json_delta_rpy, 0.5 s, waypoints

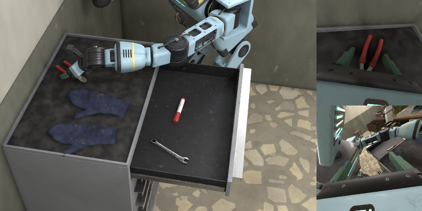R 409 -93 394, -36 89 -29, 93 32 -18, 110. L 739 61 128, 27 -70 -66, -93 -37 2, 82. Camera 1243 1471 1382, -39 -59 -71, -83 56 -1

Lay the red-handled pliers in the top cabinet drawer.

{"right": {"position": {"x": 0.0, "y": 0.2, "z": 0.0}}, "left": {"position": {"x": 0.0, "y": -0.1, "z": 0.0}, "rotation": {"roll": 0.1, "pitch": -0.3, "yaw": 0.0}, "grip": 0.37}}
